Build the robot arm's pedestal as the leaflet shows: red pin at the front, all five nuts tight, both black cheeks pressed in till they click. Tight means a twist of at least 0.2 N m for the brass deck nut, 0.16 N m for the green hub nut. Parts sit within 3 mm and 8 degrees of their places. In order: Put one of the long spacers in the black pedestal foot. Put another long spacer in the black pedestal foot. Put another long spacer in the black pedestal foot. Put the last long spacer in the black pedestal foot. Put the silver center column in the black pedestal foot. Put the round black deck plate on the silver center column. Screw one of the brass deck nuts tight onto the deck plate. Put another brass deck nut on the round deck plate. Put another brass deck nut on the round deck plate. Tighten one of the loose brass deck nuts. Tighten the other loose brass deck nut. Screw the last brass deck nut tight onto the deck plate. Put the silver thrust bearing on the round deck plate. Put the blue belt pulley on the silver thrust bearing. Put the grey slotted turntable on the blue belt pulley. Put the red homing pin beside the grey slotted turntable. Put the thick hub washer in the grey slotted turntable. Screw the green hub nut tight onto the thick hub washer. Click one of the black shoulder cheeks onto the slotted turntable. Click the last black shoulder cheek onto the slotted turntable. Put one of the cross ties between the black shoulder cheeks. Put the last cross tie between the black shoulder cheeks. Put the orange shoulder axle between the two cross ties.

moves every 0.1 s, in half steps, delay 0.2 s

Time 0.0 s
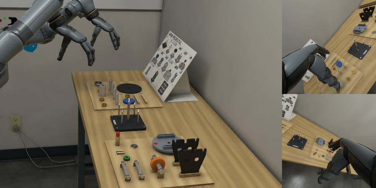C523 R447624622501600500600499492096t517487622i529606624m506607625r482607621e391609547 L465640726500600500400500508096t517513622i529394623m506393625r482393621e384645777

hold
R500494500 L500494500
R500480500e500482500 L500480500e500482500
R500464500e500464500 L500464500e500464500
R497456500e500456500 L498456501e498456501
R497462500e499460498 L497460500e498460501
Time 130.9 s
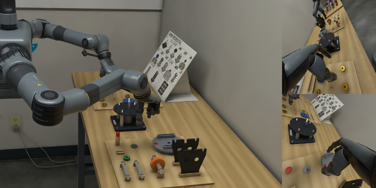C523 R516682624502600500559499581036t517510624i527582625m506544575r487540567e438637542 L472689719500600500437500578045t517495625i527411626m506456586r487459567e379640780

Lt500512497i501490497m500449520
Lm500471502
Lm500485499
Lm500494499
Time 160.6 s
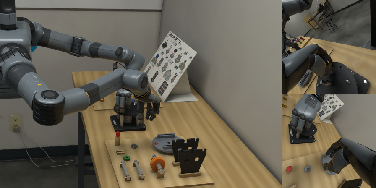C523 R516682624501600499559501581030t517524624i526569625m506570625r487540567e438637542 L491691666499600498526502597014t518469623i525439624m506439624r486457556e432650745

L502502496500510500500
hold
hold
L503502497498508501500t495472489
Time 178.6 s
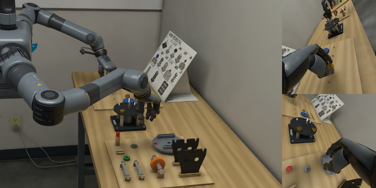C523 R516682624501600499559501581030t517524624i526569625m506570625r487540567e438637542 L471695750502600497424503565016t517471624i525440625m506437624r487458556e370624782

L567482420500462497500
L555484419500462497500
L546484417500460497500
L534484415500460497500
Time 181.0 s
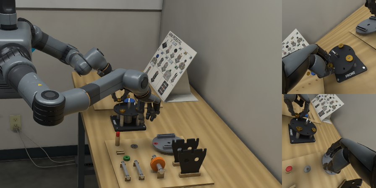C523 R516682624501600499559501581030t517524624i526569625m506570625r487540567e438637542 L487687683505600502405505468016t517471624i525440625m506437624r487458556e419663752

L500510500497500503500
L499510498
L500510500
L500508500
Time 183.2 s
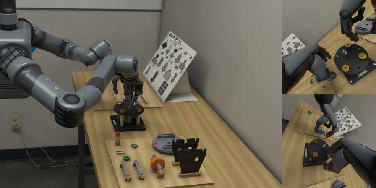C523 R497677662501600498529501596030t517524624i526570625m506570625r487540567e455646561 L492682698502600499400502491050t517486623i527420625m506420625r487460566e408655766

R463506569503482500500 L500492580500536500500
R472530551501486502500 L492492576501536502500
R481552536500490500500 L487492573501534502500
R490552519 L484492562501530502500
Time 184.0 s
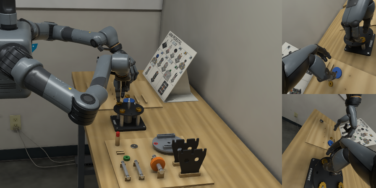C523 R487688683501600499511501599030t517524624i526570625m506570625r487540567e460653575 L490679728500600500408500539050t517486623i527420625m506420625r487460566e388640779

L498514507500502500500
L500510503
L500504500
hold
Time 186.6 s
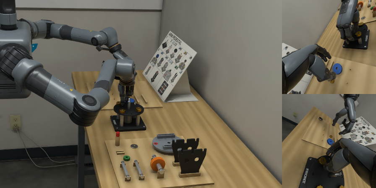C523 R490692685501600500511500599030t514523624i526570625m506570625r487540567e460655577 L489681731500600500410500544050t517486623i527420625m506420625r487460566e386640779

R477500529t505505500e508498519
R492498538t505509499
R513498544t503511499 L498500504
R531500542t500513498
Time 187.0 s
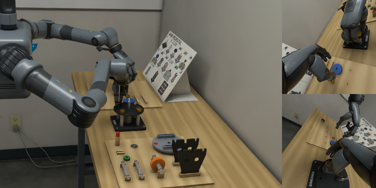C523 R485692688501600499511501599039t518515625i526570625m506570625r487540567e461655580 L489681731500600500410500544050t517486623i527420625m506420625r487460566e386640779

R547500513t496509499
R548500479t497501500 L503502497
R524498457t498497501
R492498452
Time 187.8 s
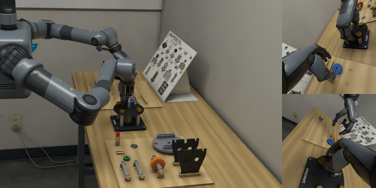C523 R490692685501600500511500599030t514523624i526570625m506570625r487540567e460655577 L490682731500600500410500544050t517486623i527420625m506420625r487460566e386640779

R478500530t504504500
R492498538t504508499
R511498545t502511499 L499500506
R532500543t499513498
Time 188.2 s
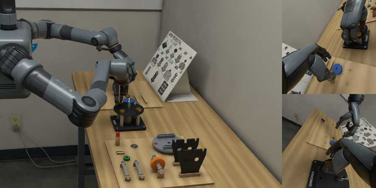C523 R485692688500600499511501599039t518515624i526570625m506570625r487540567e461656580 L489681731500600500410500544050t517486623i527420625m506420625r487460566e386640779

R550500514t496510498
R548500479t497502500 L503502497
R522500457t498498501
R491500451t499496501
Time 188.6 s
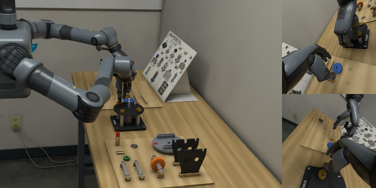C523 R492692693500600499511501599026t518527623i526570625m506570625r487540567e463654585 L489682732500600500410500544050t517486623i527420625m506420625r487460566e386640779

R471498467
R464498488
R464500506t502499500
R468500518
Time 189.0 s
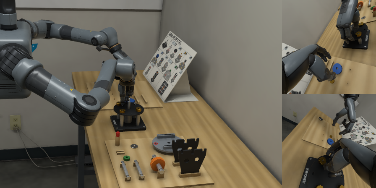C523 R490692685501600500511500599030t514523624i526570625m506570625r487540567e460655577 L489681731500600500410500544050t517486623i527420625m506420625r487460566e386640779

R477500529t504504500
R492500538t504508500
R511500545t503511499
R528500547t500514498 L501502504
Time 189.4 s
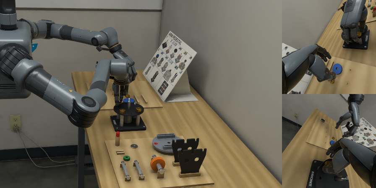C523 R485692688500600499511501599039t517515624i526570625m506570625r487540567e461656580 L489681731500600500410500544050t517486623i527420625m506420625r487460566e386640779

R527500530t497512498
R512500508t497503499 L504500499
Rt498498501 L499498496
Rt498496501
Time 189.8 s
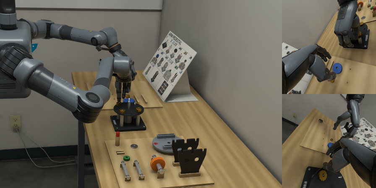C523 R489692695500600499510501599026t519528623i526570625m506570625r487540567e463655586 L490682732500600500410500544050t517486623i527420625m506420625r487460566e386640779

Rt499496501
hold
R501502502
hold
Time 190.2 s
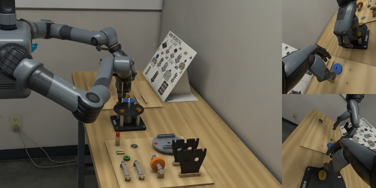C523 R489692695501600499511501599029t517524624i526570625m506570625r487540567e463655586 L489681731500600500410500544050t517486623i527420625m506420625r487460566e386640779

R500500500
hold
hold
hold
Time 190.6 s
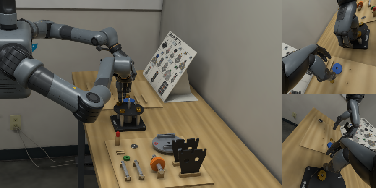C523 R489692695501600499511501599030t517524624i526570625m506570625r487540567e463656586 L489681731500600500410500544050t517486623i527420625m506420625r487460566e386640779

R521500485
R537500470
R522500457
R493500454 L502500499
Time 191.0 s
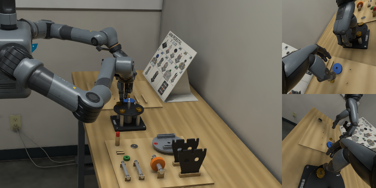C523 R493692692501600499511501599030t517524624i526570625m506570625r487540567e463655585 L489682731500600500410500544050t517486623i527420625m506420625r487460566e386640779

R471498467
R463500486
R463500505498500501500
R465500518
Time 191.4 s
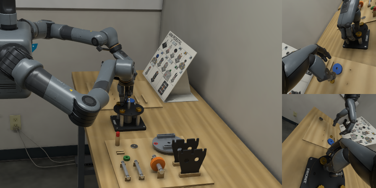C523 R490692685501600500511500599032t514521624i526570625m506570625r487540567e460655577 L490682731500600500410500544050t517486623i527420625m506420625r487460566e386640779

R478500530t504505499
R493498539t504508499
R513498544t502512498 L500500503
R531498542t500513498
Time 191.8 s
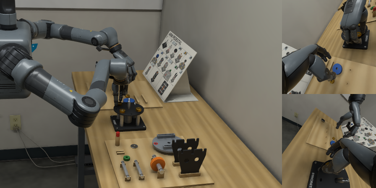C523 R485692689500600499511501599038t519515624i526570625m506570625r487540567e461656581 L489681731500600500410500544050t517486623i527420625m506420625r487460566e386640779

R550500514t497510498
R548502479t498501500e505484491
R522500457t498497501
R492498452t498495501
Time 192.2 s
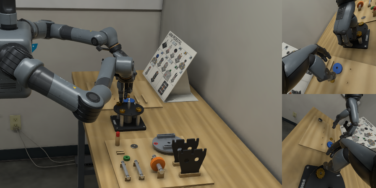C523 R492692693500600499511501599025t519528622i526570625m506570625r487540567e463655586 L489682732500600500410500544050t517486623i527420625m506420625r487460566e386640779

R471498467
R463500486
R463500505t502499501
R467498519t504501501
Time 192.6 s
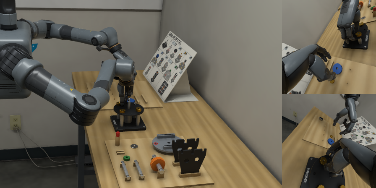C523 R490692685501600499511501599032t514522623i526570625m506570625r487540567e460654577 L490681731500600500410500544050t517486623i527420625m506420625r487460566e386640779

R478498530500500500500t505504500
R492500538t505508499
R511500545t503511499
R531498542t499513498
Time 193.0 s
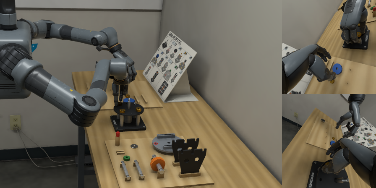C523 R485692689501600499511501599038t519515625i526570625m506570625r487540567e461656580 L489681731500600500410500544050t517486623i527420625m506420625r487460566e386640779

R547500513t497510498
R548500479t497502499
R523498458t498497501
R492498452t498496501
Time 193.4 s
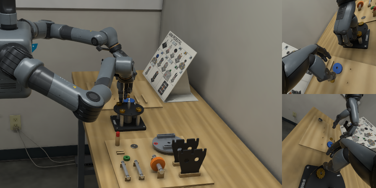C523 R493692692500600499511501599026t519528623i526570625m506570625r487540567e463654585 L490682732500600500410500544050t517486623i527420625m506420625r487460566e386640779

R471500467
R463500486t501497500
R463500505
R467500519t504501500
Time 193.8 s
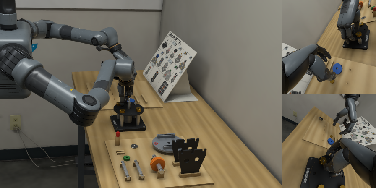C523 R490692685501600499511501599032t514522624i526570625m506570625r487540567e460655577 L490681731500600500410500544050t517486623i527420625m506420625r487460566e386640779

R476500530t504504500
R492498538t504508500
R513498544t502511499
R532500543t500513499
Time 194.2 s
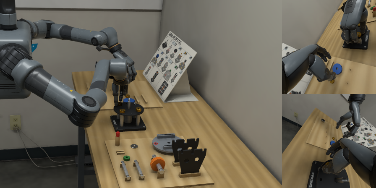C523 R485692689501600499511501599038t519515624i526570625m506570625r487540567e461656580 L489681731500600500410500544050t517486623i527420625m506420625r487460566e386640779

R548500515t496510499
R546500481t497502500
R522498457t498498500
R492498452t499496500
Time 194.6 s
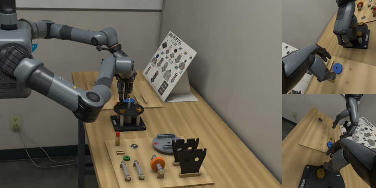C523 R493692692500600499511501599026t518528623i526570625m506570625r487540567e463655585 L490682732500600500410500544050t517486623i527420625m506420625r487460566e386640779

R471498467
R463502486t500496500
R463502505
R465502518t504501500
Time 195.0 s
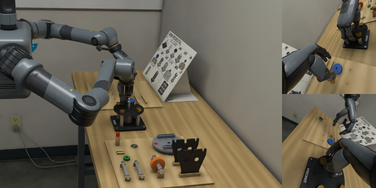C523 R490692685501600499511501599031t514522623i526570625m506570625r487540567e460655577 L490681731500600500410500544050t517486623i527420625m506420625r487460566e386640779

R477500529
R493500539t505507500
R512500547t502510500
R527500545t499513499
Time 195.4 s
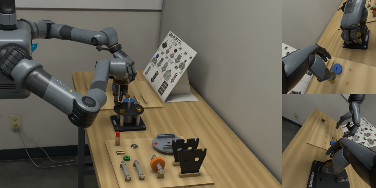C523 R485692689500600499511501599039t519515624i526570625m506570625r487540567e461656580 L489681731500600500410500544050t517486623i527420625m506420625r487460566e386640779

R526500528t497511499
R512500508t497503499
Rt498498500
Rt498496500 L497498497
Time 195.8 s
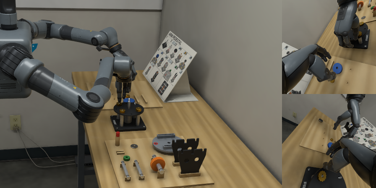C523 R489693695500600499511501599026t519527624i526570625m506570625r487540567e463656586 L490682732500600500410500544050t517486623i527420625m506420625r487460566e386640779

hold
hold
R523500487
R539500471500502500500
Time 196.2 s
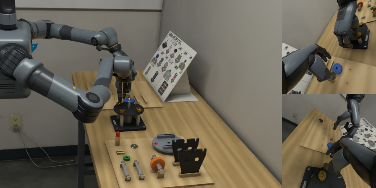C523 R489692695501600499511501599030t517524623i526570625m506570625r487540567e463656586 L489682731500600500410500544050t517486623i527420625m506420625r487460566e386640779

R521500460
R492500455e490492456
R472498466
R463500486
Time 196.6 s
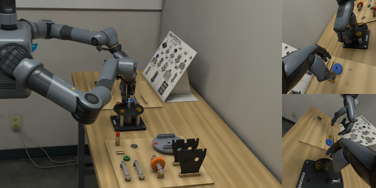C523 R493692687501600499512501599029t516525623i526570625m506570625r487540567e461654580 L490682731500600500410500544050t517486623i527420625m506420625r487460566e386640779

R461500506
R464500519t504502500
R475500520t505505500
R489500514t505509500 L498500504
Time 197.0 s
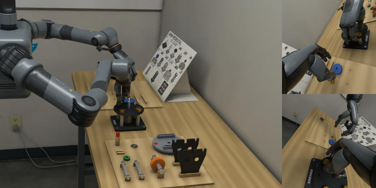C523 R486692686501600499512501599037t514517624i526570625m506570625r487540567e460655578 L490682731500600500410500544050t517486623i527420625m506420625r487460566e386640779

Rt503511499
Rt501509499
R502500499 L502500499
R495500497t499506499
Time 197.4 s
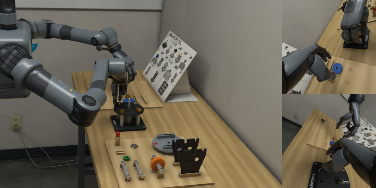C523 R484692688501600499512501599030t520523624i526570625m506570625r487540567e460655579 L489682732500600500410500544050t517486623i527420625m506420625r487460566e386640779

R492500493500498500500t498505499 L502500499
R509498480t497503499
R530498468500498500500t498497500
R528498474500484500500t498495501
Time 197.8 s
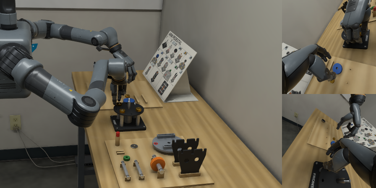C523 R484692686501600499511501599025t519529623i526570625m506570625r487540567e460655577 L489682732500600500410500544050t517486623i527420625m506420625r487460566e386640779

R517500489500466500500t496494501
R506502501500444500500
R500500503499428498500t500499500
R497498503500420500500
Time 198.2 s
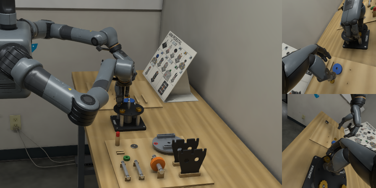C523 R488692682501600499486501599030t516524624i526570625m506570625r487540567e461652577 L490682731500600500410500544050t517486623i527420625m506420625r487460566e386640779

R498498501500422500500
R500500500502436499500
R500500500502454499500 L500500500
R502502499501474502500
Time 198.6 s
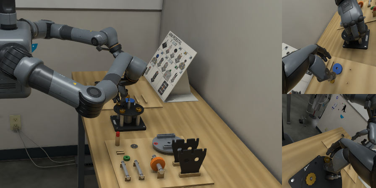C523 R488692683502600500437501577030t517524624i526570625m506570625r487540567e465650588 L490682731500600500410500544050t517486623i527420625m506420625r487460566e386640779

R500504497503492503500
R499504498
hold
R500502500
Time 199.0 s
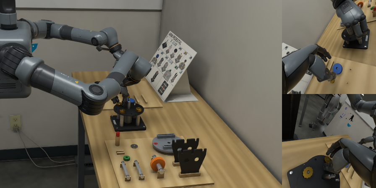C523 R488692682500600501428499570030t517524624i526570625m506570625r487540567e466650590 L489681731500600500410500544050t517486623i527420625m506420625r487460566e386640779

hold
Rt500503500i500496500m500497500
R500502500498500501500t500505500i499494500m500495500
Ri499494500m500495500
R500502500498500501500t500505500i499494500m500495500
Rt500505500i500498500m500495500
